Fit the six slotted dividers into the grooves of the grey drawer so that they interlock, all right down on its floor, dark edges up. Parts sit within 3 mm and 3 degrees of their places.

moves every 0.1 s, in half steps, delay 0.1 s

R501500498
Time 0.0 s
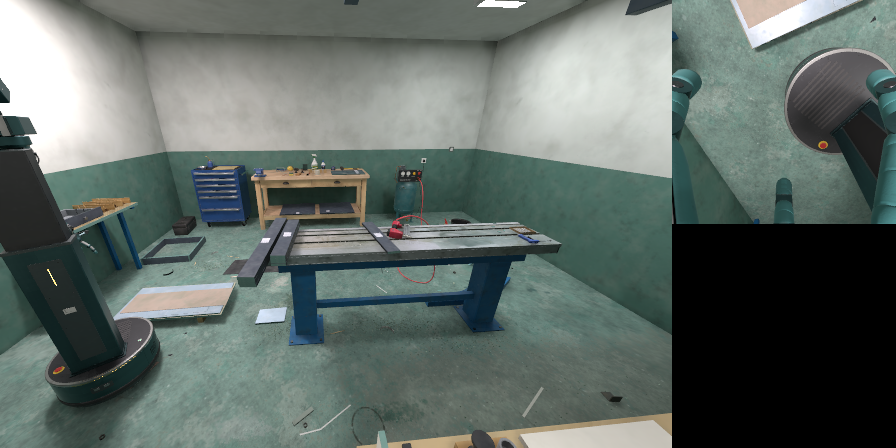C523 R069704601500599512570508429148t500416653i573542653m427542653e121619534

R493496506500496500500
R480488520499490497500
R462476533498482495500
R450464541496474494500
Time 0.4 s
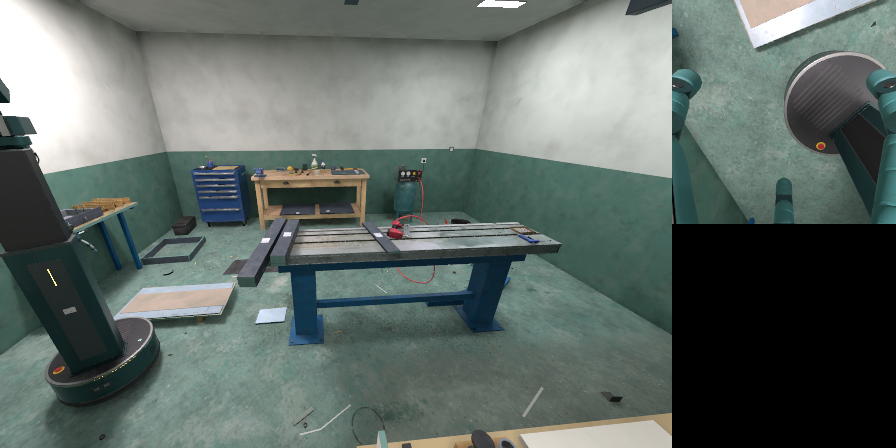C523 R064701605501599511576506435148t500416653i573542653m427542653e118620538

R443454543498468495500
R442448540499466497500
R444444535500464500500
R450444530504464501500
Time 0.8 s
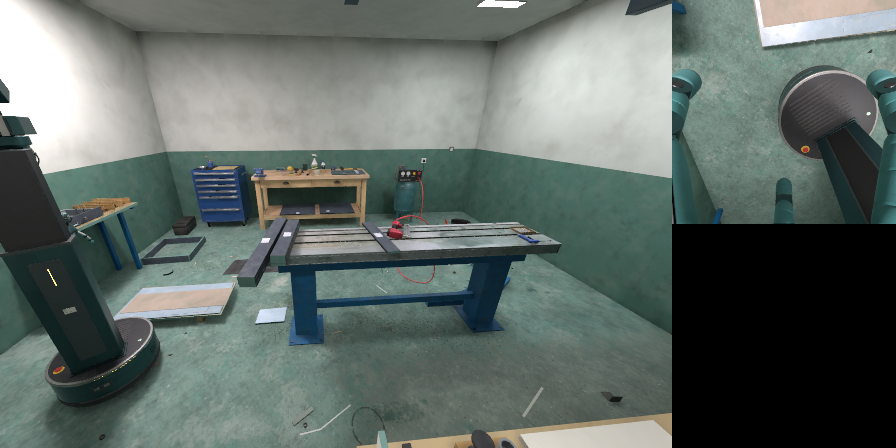C523 R051690614501599510590503456148t500416653i573542653m427542653e110622547

R455444524505464504500
R456444520505464504500
R459444519507464505500
R463444514508464507500
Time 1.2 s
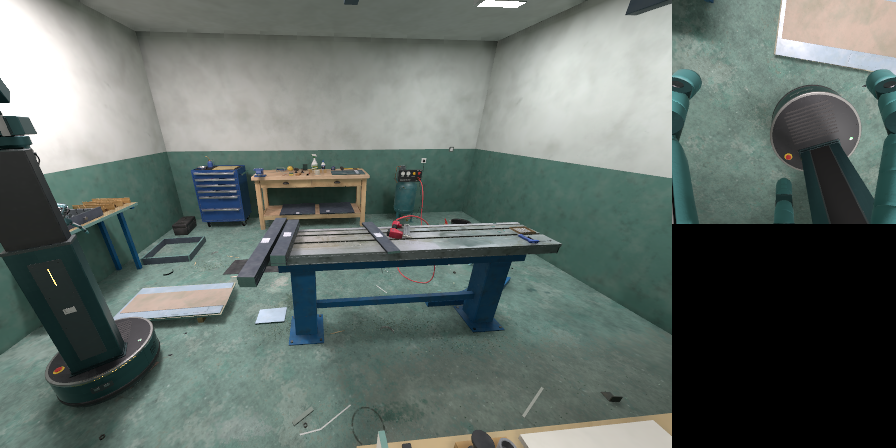C523 R041677619495599515598507483148t500416653i573542653m427542653e104623554

R466446511508464507500
R469446510511466506500
R472446507512466507500
R473446503512466509500
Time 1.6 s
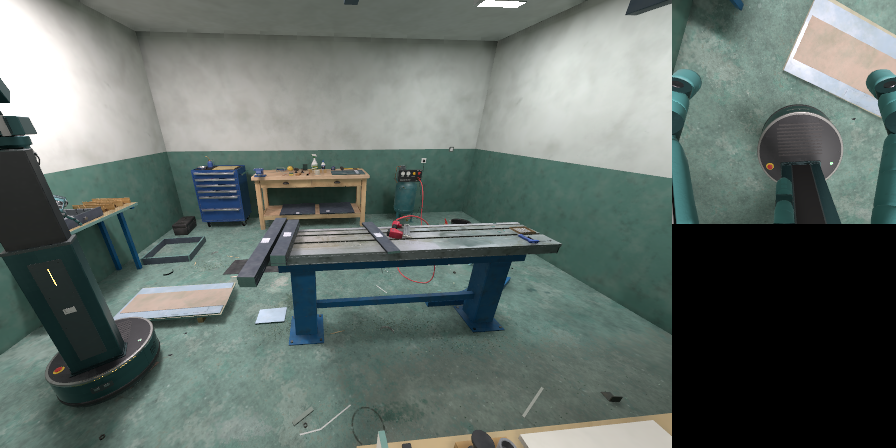C523 R033665622486597520599512511148t500416653i573542653m427542653e101622558

R474448501512466509500
R477448500514468507500
R480448497514468507500
R481448495515468510500
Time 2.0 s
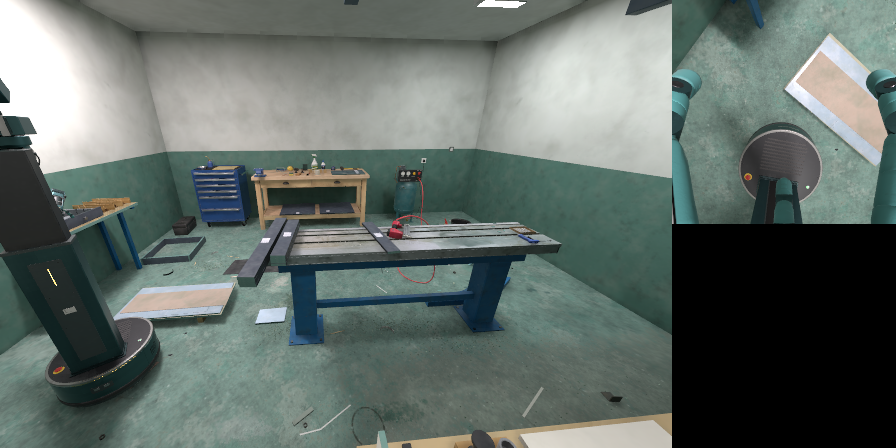C523 R027653622474593525592515537148t500416653i573542653m427542653e098622562

R483448494515468510500
R486450493516468508500
R486450491518470509500
R488452487518470509500
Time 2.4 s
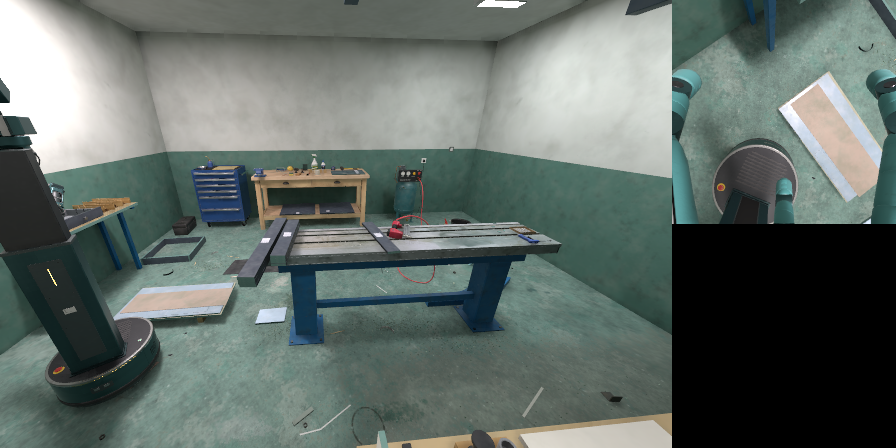C523 R023641621461587529579515560148t500416653i573542653m427542653e097622564

R491454484518470509500
R493452485518470509500
R494454483520470510500
R495456479520470510500
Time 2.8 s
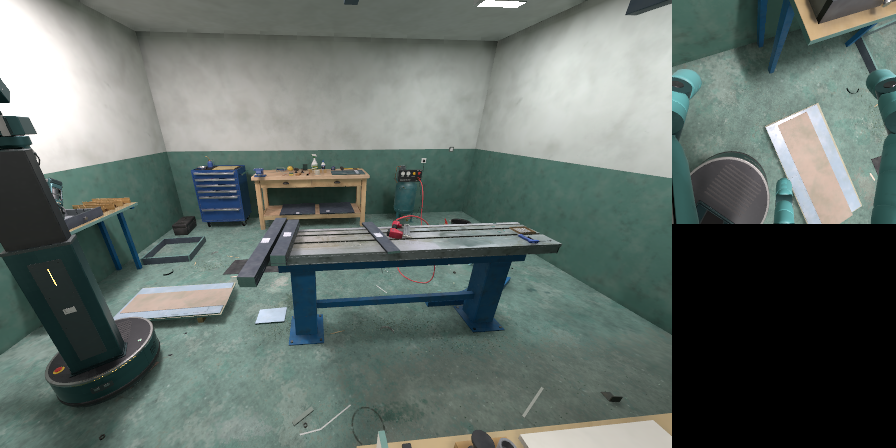C523 R020630618448580531562509578148t500416653i573542653m427542653e096621566

R497460480518472509500
R500464483516476508500
R502474484512482507500
R503482486509488504500
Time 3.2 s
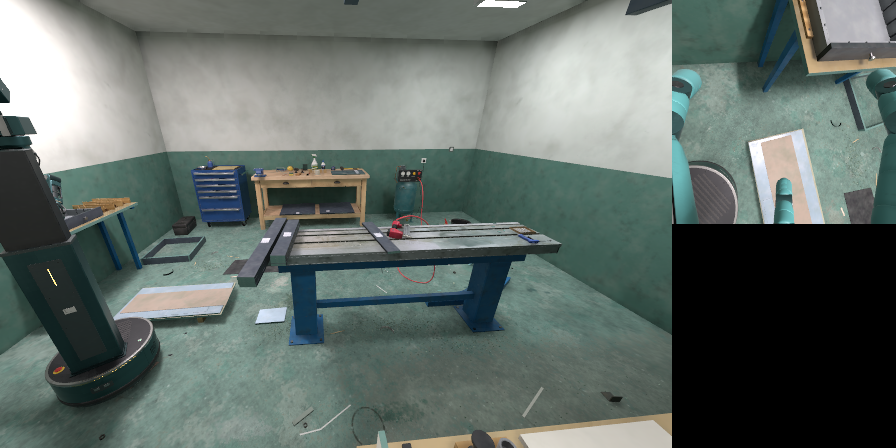C523 R019622614438572530546502589148t500416653i573542653m427542653e095621567

R503488493506492502500
R502494494504494501500
hold
hold
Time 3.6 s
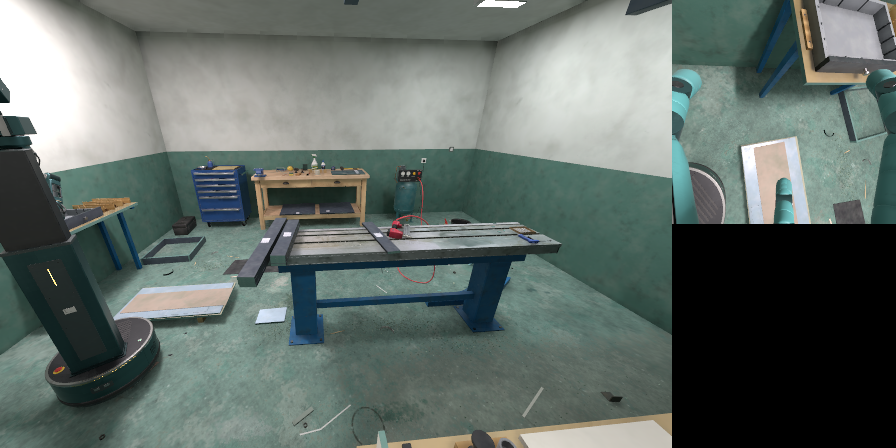C523 R019620613436571530542500591148t500416653i573542653m427542653e095621567

hold
hold
hold
R505502498
hold
R503500497
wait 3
B500500497
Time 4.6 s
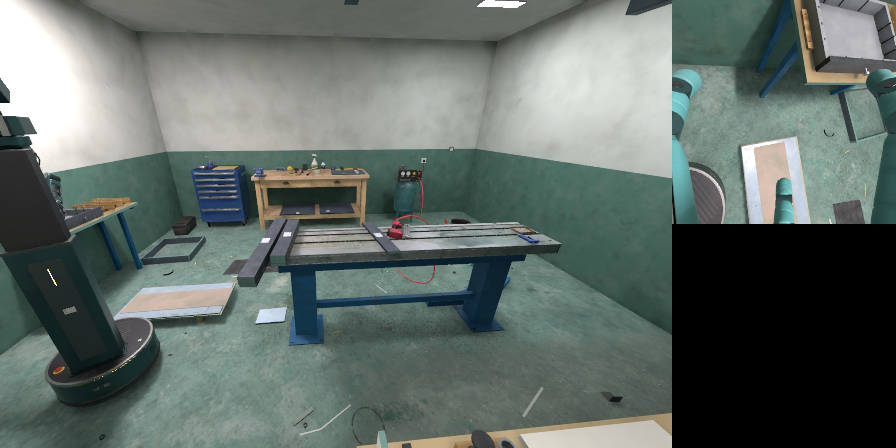C523 R019620613436571530542500591148t500416653i573542653m427542653e095621567

B500500491
B500500484
B500500479
B500500474
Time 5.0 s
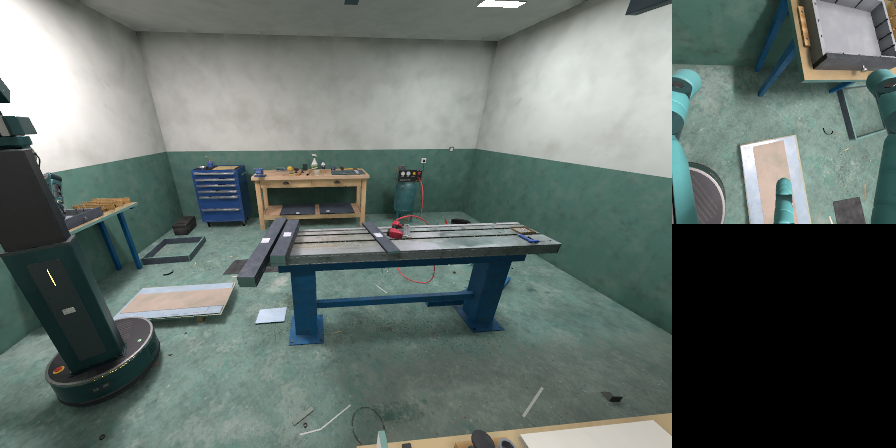C523 R022620616437571532545500589148t500416653i573542653m427542653e096621568

R504502500 B500500468
B500500461
B499500455
B499500451
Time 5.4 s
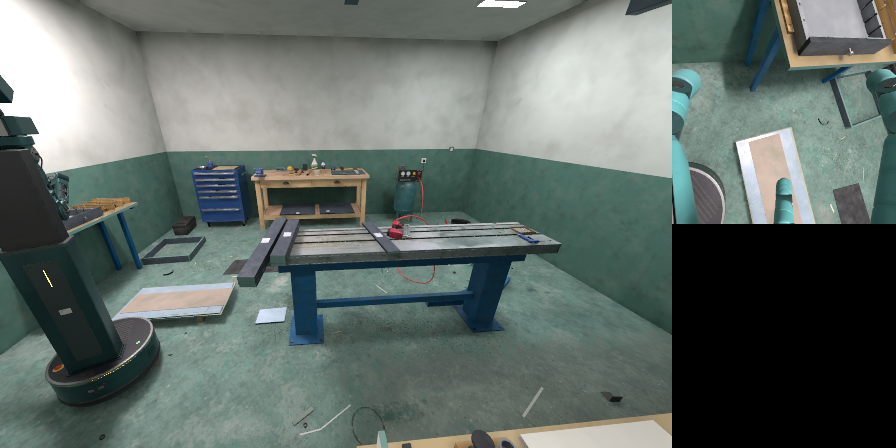C523 R030620625441571538554500584148t500416653i573542653m427542653e100621570

B499501447
B500501443
B500501440
R500498506 B501501437
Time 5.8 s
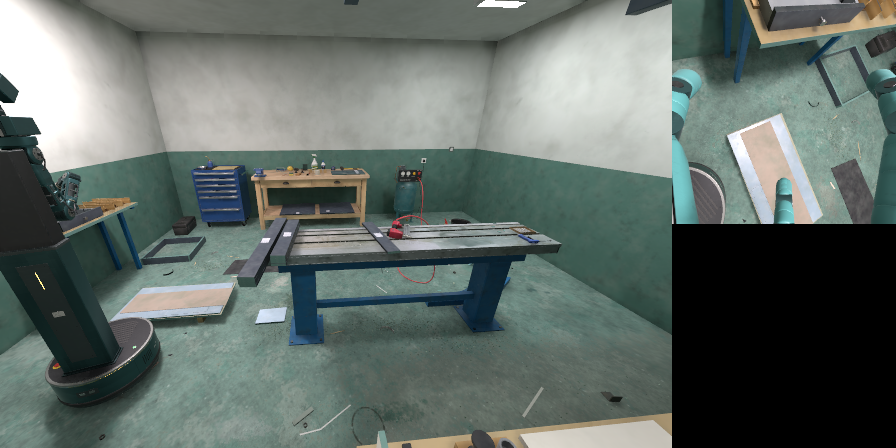C523 R047620637448570548567500574148t500416653i573542653m427542653e106621573

B501501432
B501501428
B501501425
B500501423
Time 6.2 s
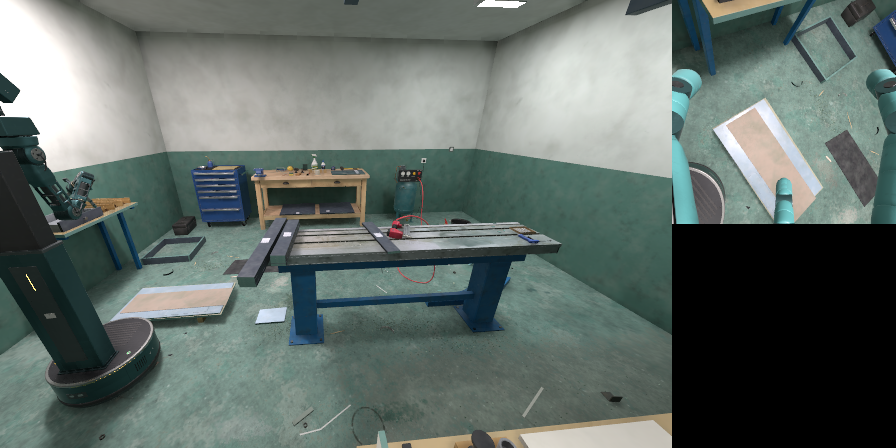C523 R070621652459571557581500558148t500416653i573542653m427542653e114620576

B500501420
B499501418
B499501415
B500501416
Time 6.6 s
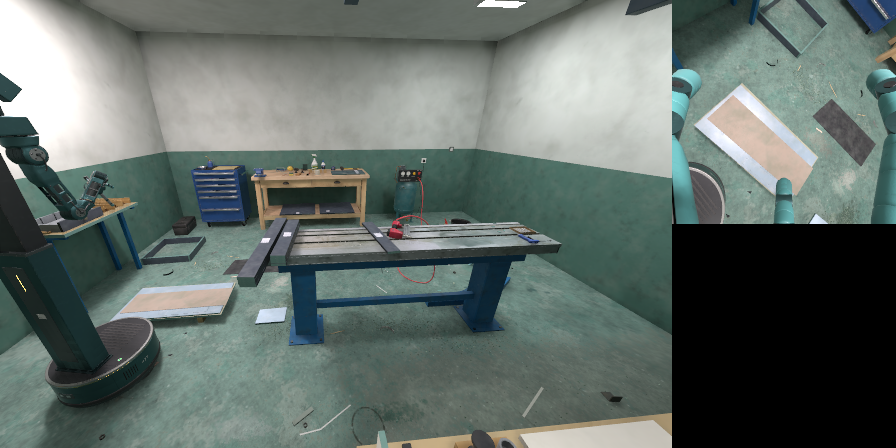C523 R101619656474570566593500536148t500416653i573542653m427542653e124620575

B502501416
B502501415
B501501415
B500501416
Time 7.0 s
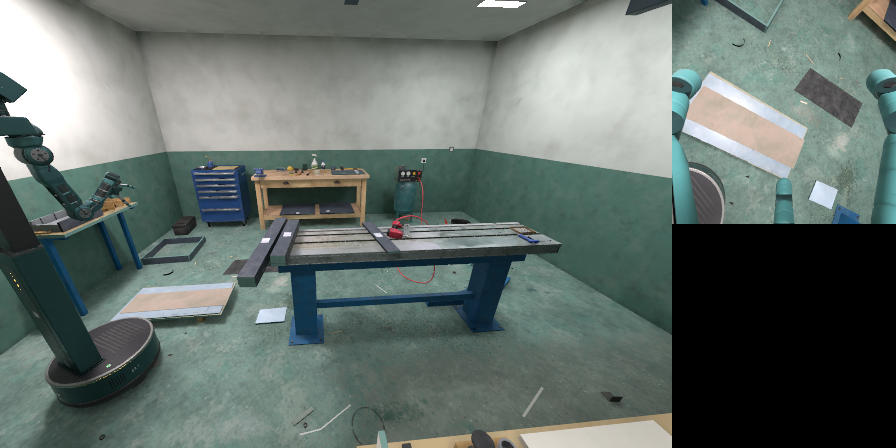C523 R131621660492571570599500511148t500416653i573542653m427542653e134620572

B500501416
B499501416
R508512518 B500501420
B502501424
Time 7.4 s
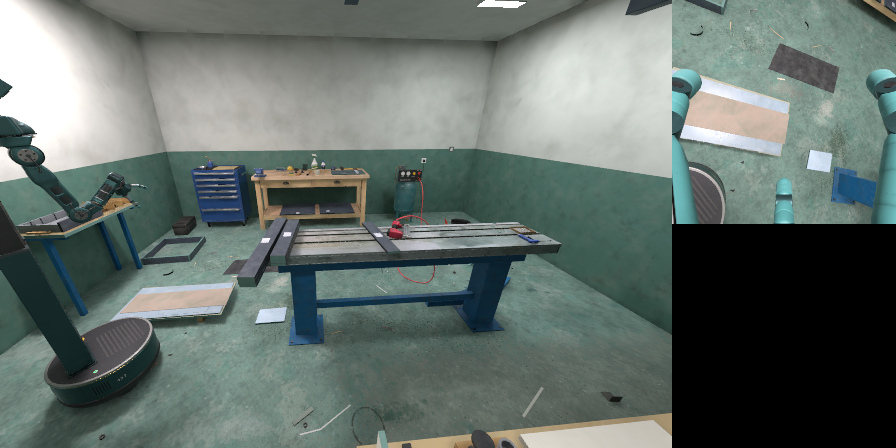C523 R160619648511570570599499486148t500416653i573542653m427542653e143620567

B502501425
B501501426
B501501430
B501501434
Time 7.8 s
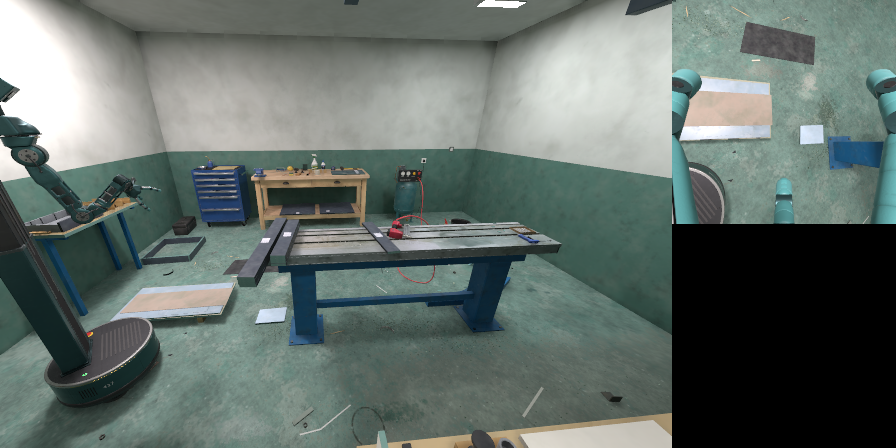C523 R186621639526571566593500464148t500416653i573542653m427542653e149620560

B501501438
R507500488 B501502442
B501501445
B501501450
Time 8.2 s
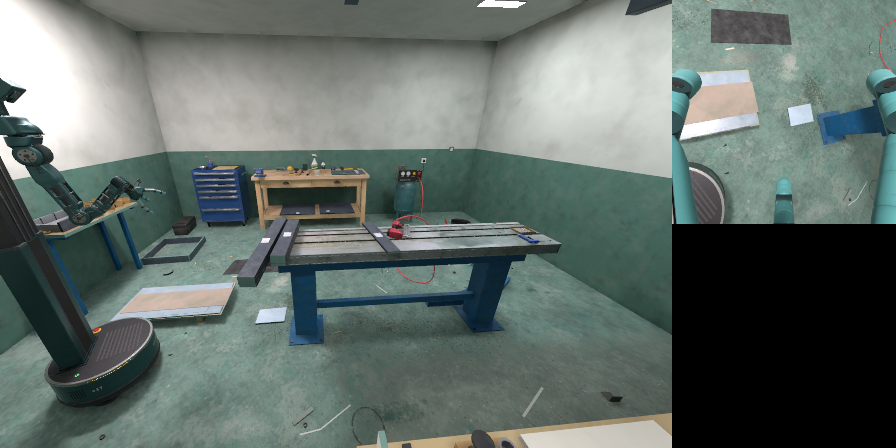C523 R203620625538571560585499447148t500416653i573542653m427542653e152620553

B500501458
B500501464
B500501469
B501501473
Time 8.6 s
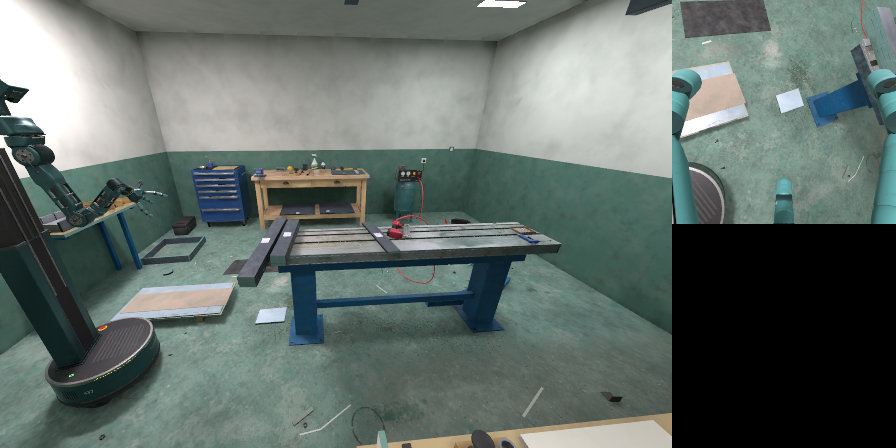C523 R214620610545570555577500437148t500416653i573542653m427542653e154620548

R506506507 B501501478
B501501483
R507508509 B501501489
R505506510 B501501495
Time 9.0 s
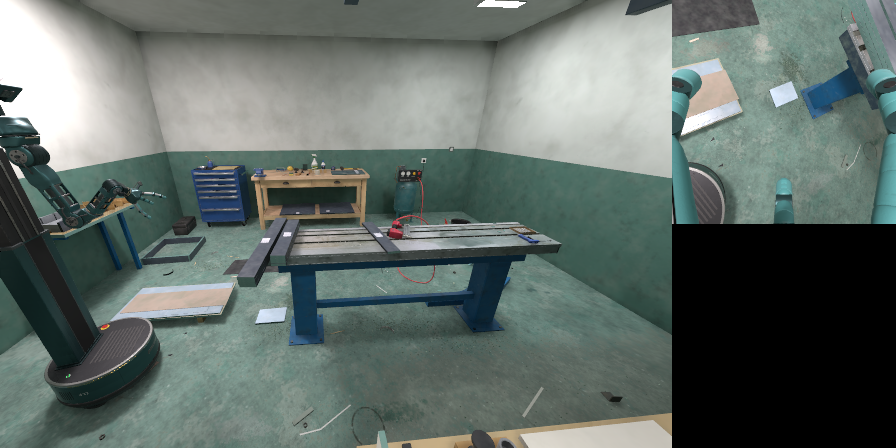C523 R218620604548570552573500432148t500416653i573542653m427542653e155620547

hold
hold
B500500500
B502500497
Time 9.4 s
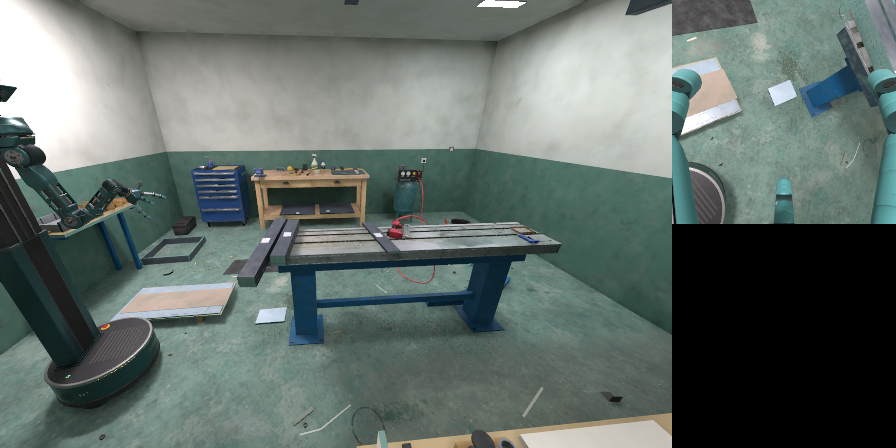C523 R218620604549571552573500432148t500416653i573542653m427542653e156620548

B508500491
B515500482
B521499471
R511506498 B526499461
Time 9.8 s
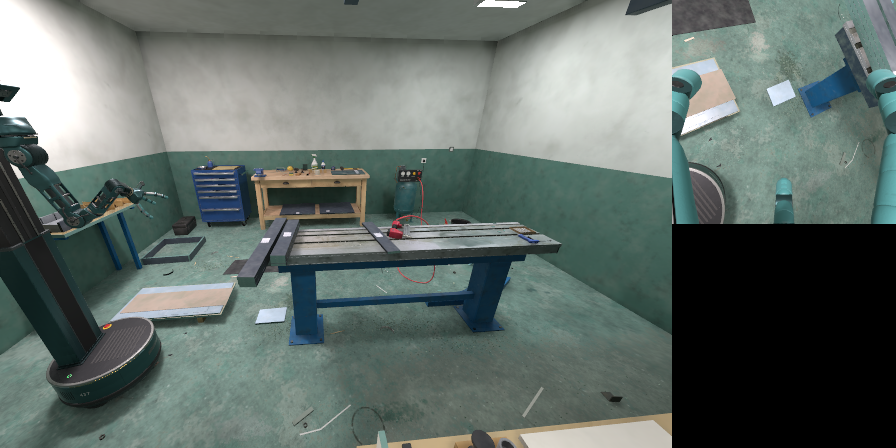C523 R224620604550570550571499430148t500416653i573542653m427542653e162620548

R507504498 B533498453
B539497445
B544497440
B549496436
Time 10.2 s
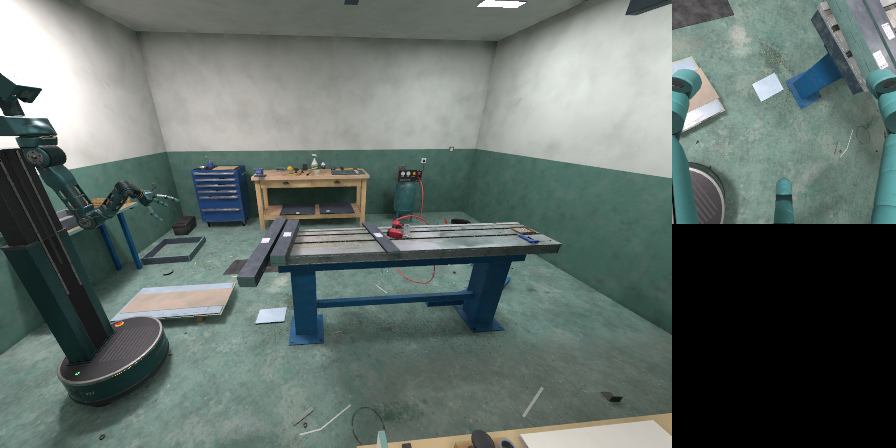C523 R249621593555571544562500422148t500416653i573542653m427542653e176621546

R485498494 B553495430
B557494426
B561494425
B564494425
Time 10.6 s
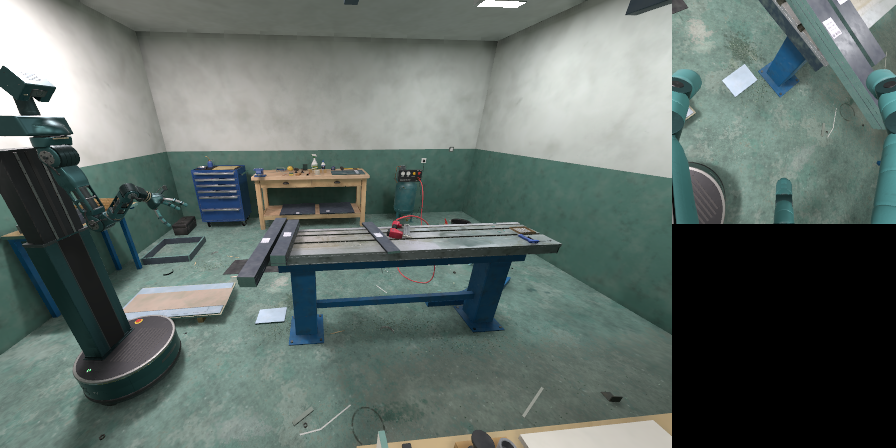C523 R278619567564570532544500410148t500416653i573542653m427542653e201621538

B566493423
B569493419
B570493422
B570493421
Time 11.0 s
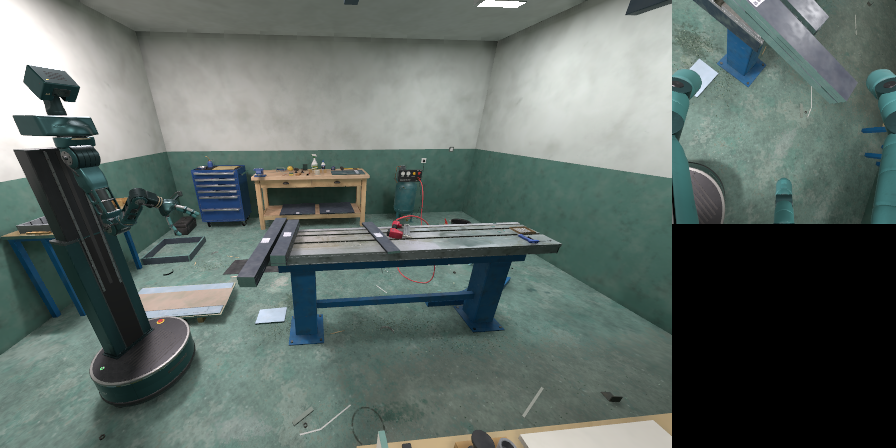C523 R314621538569571514521498402148t500416653i573542653m427542653e228621522

B569493421
B569493423
B569493424
B568494427
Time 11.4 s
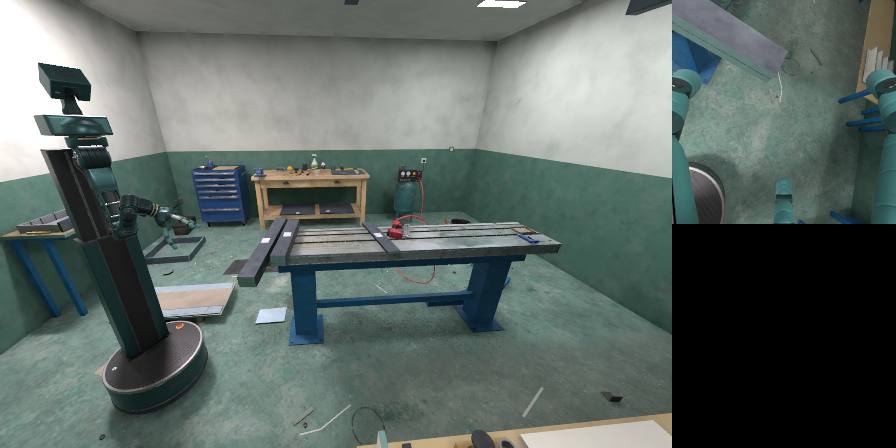C523 R335620489571571497495500400148t500416653i573542653m427542653e251621498

B565494429
B560495432
B556495437
B553495442
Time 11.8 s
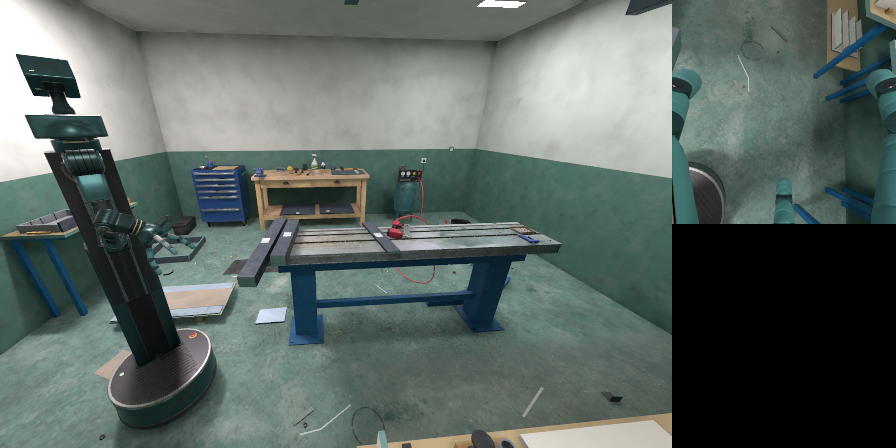C523 R345620445568571481473500404148t500416653i573542653m427542653e267621474

B550496448
R510508480 B545497455
B540497461
B534498467
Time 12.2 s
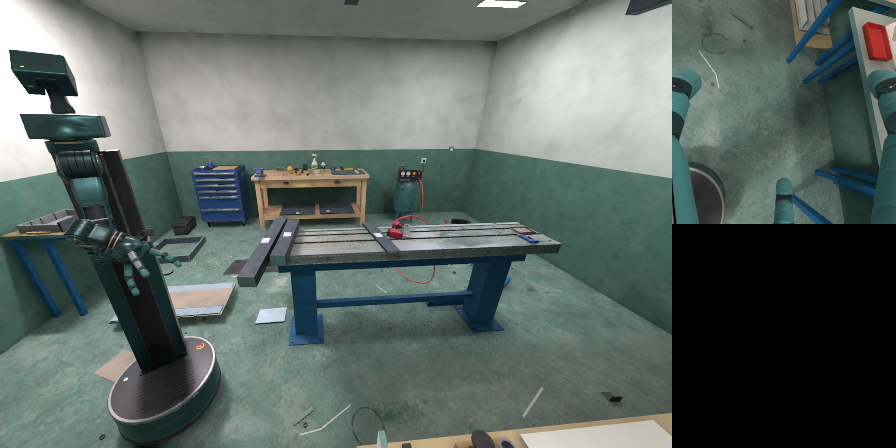C523 R349621409563571469456500410148t500416653i573542653m427542653e275620454

B528499476
R497494514 B522499483
R504500506 B516499488
B510499494
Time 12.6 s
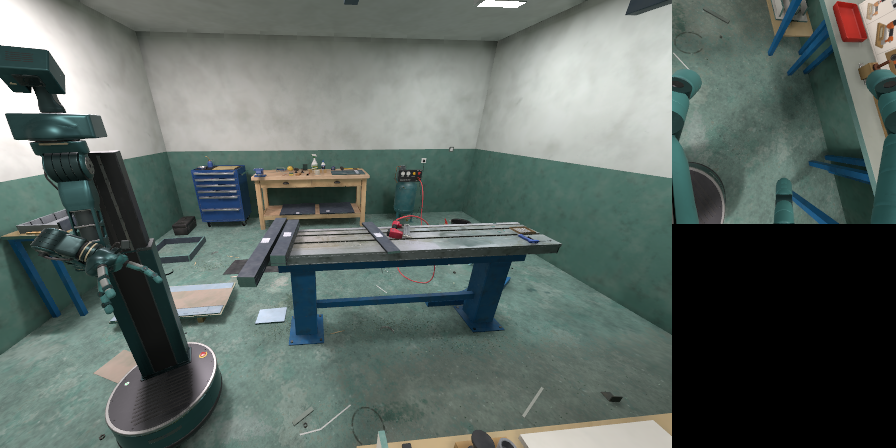C523 R345620392560571463448500415148t500416653i573542653m427542653e277620443

hold
B502499503
B506499505
B511499509
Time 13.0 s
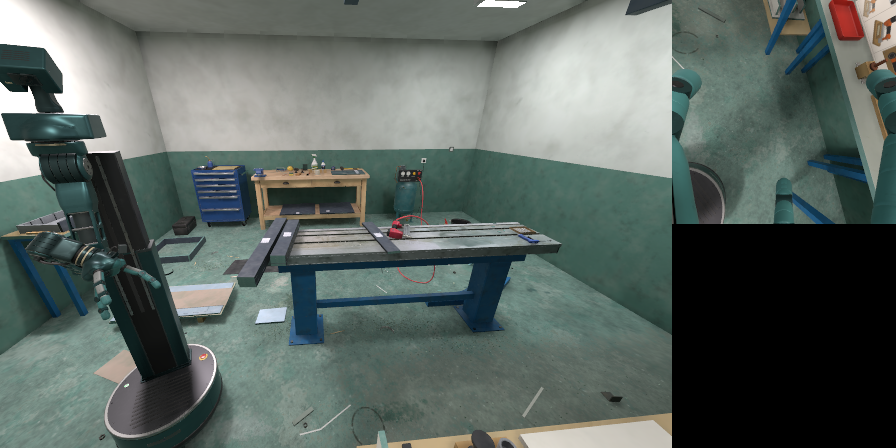C523 R347620390560571463448500415148t500416653i573542653m427542653e278620441

B516500517
B522500525
R507504494 B527500532
B531501539
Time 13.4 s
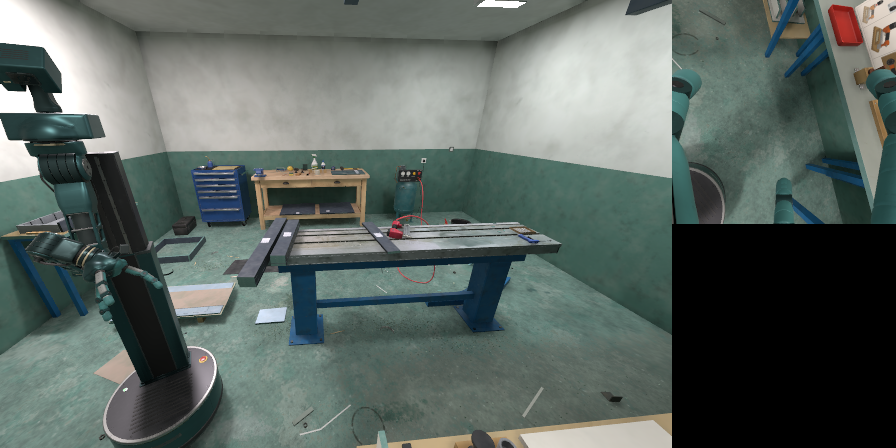C523 R353620386561571465450500413148t500416653i573542653m427542653e284620434

B535502546
B539502549
B543503550
B547504553
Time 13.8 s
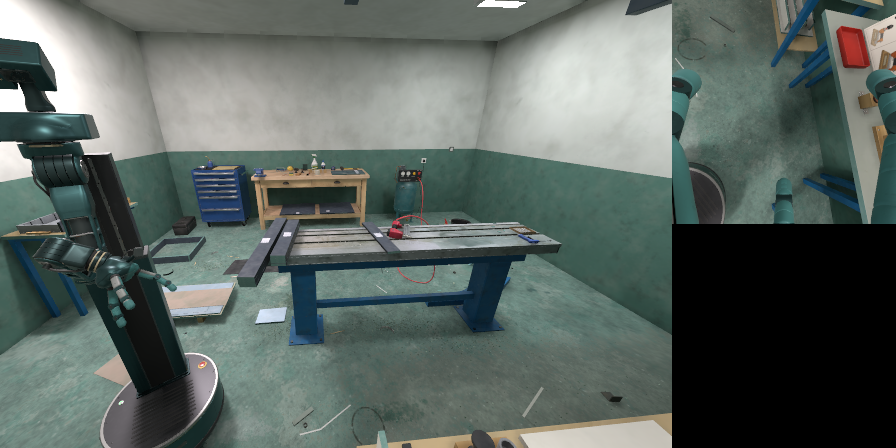C523 R370620383565571471460500408148t500416653i573542653m427542653e297620423

B551504555
B555505556
B559505558
B561506558
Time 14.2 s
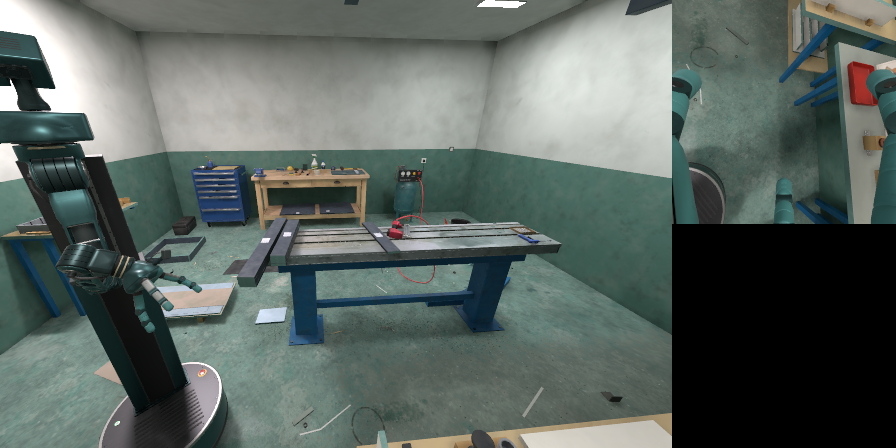C523 R396620382569571482475500403148t500416653i573542653m427542653e318620410

B563506559
B566506559
B568506559
B570506560
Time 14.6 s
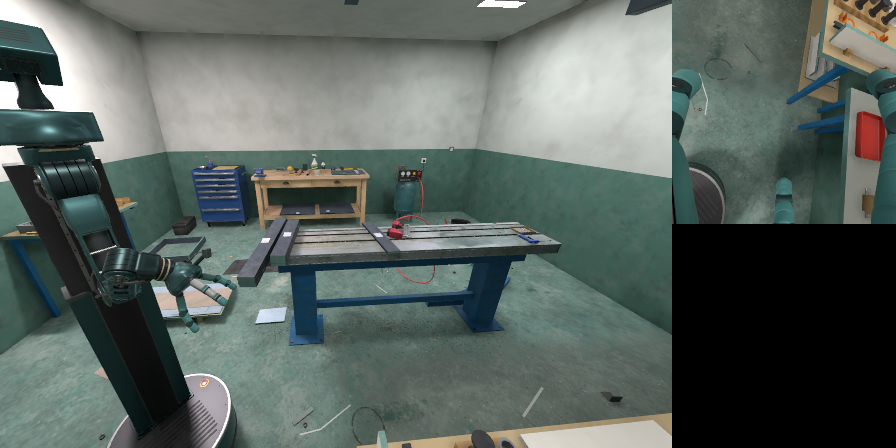C523 R426620385571571495493500400148t500416653i573542653m427542653e345620398

B571506561
B572506562
B573506563
B574506563
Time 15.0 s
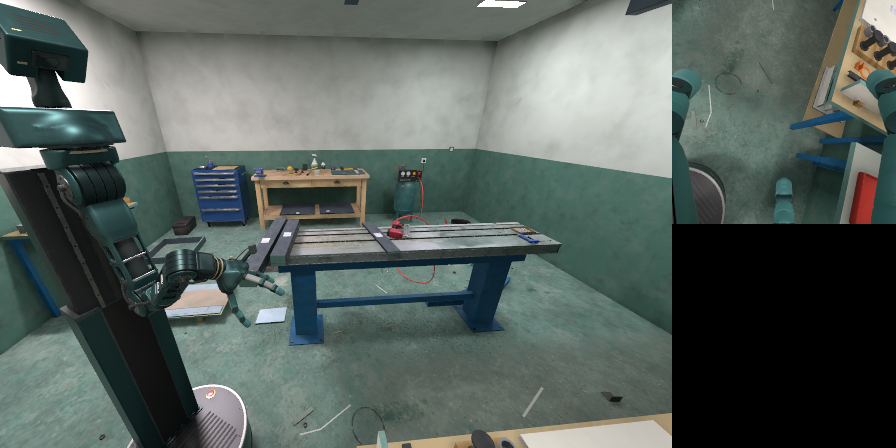C523 R459620395570571510514500401148t500416653i573542653m427542653e377620391

B574506563
R501500503 B573506563
B573505562
B572505561
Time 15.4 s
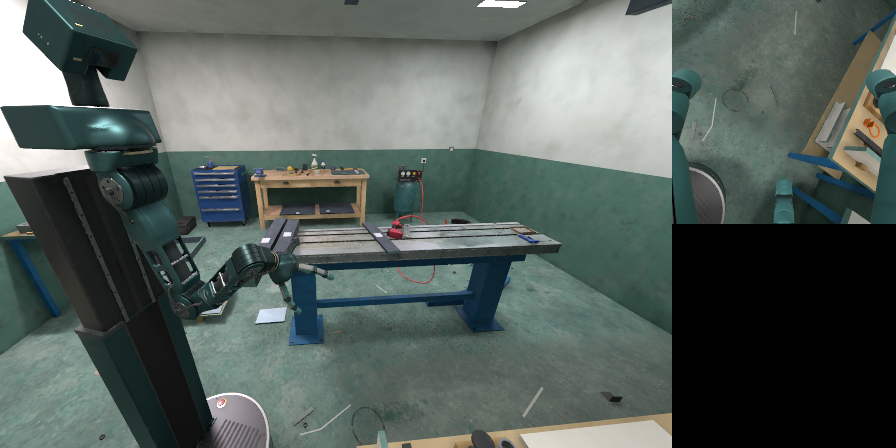C523 R490620411566571524534500406148t500416653i573542653m427542653e411620390

B572505561
B570505559
B568504556
B566504555
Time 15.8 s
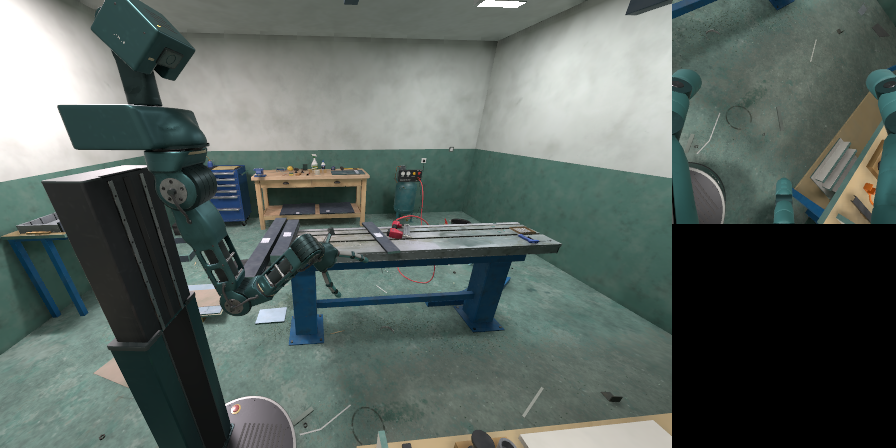C523 R517620433560571537552500415148t500416653i573542653m427542653e443620396

B564503554
B562503551
B559503549
B556502547
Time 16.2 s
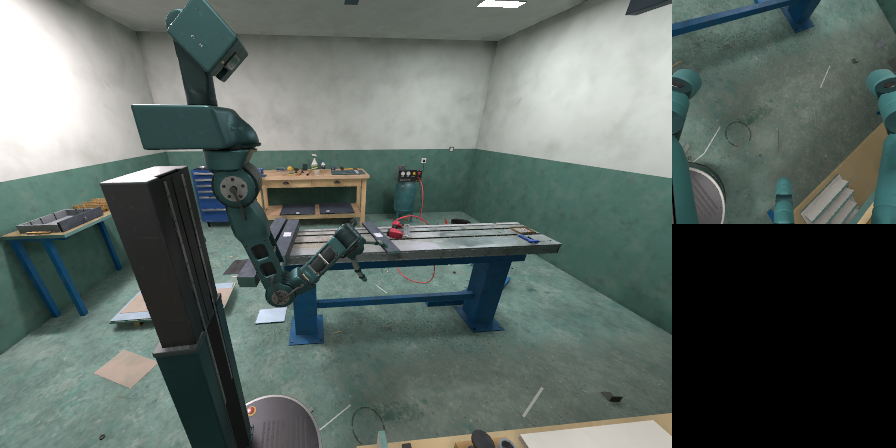C523 R536620457553571547567500425148t500416653i573542653m427542653e469620407

B552502543
B549502541
B545501538
B542501534
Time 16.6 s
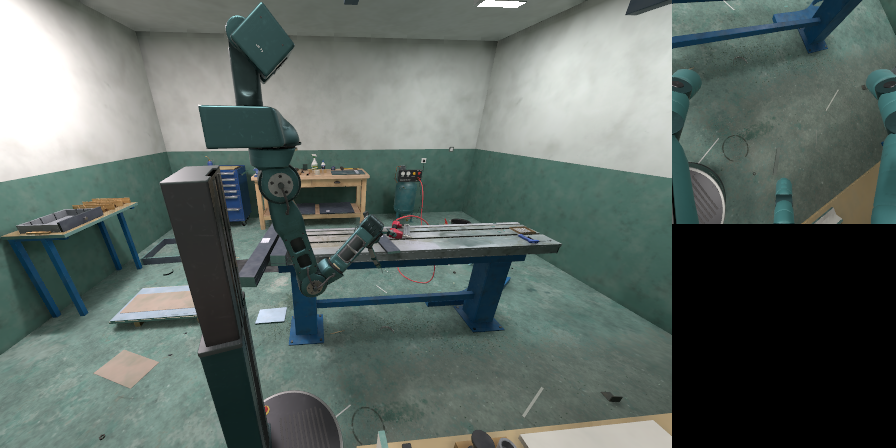C523 R548621478545571554577500436148t500416653i573542653m427542653e488620418

B540502526
B537502521
R502502501 B531502515
R502500501 B525501512
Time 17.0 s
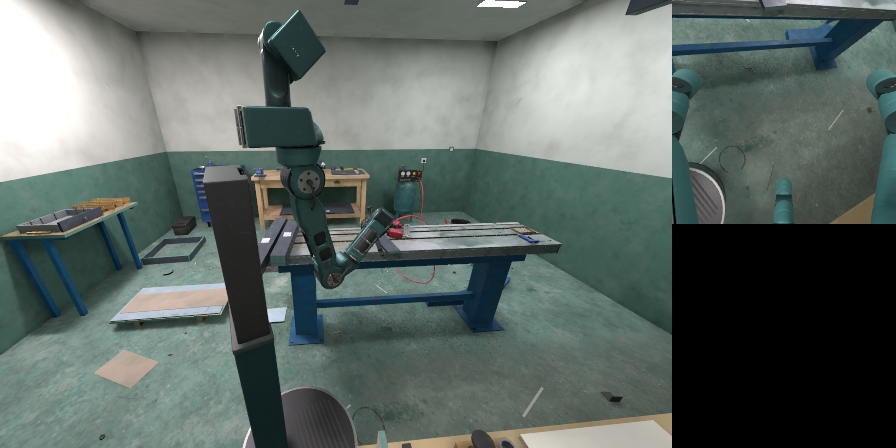C523 R554620495539571559584500445148t500416653i573542653m427542653e502620428

B518501508
R495496496 B513501507
B509501506
B504501503
